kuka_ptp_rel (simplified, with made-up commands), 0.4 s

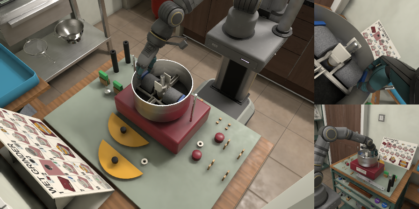R joints -11 29 -25 88 21 26 -24, 614 -79 193, 4 -14 -99, 100 -2 5, 20, tips 12 16 105, 13 60 105, 5 38 52. Torso joints 534. Base. Camera 1038 337 828, -45 -38 -81, -65 76 0

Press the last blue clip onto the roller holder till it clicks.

PTP_REL {A1 0.06, A2 0.09, A3 0.08, A4 0.05, A5 0.06, A6 -0.14, A7 -0.05}
GRIP(22.7)
SET_thumb({thumb_x -1.9, thumb_y -9.5, thumb_z 1.1})
SET_index({index_x -1.0, index_y 9.7, index_z 0.7})
SET_middle({middle_x 0.0, middle_y 0.0, middle_z -1.9})
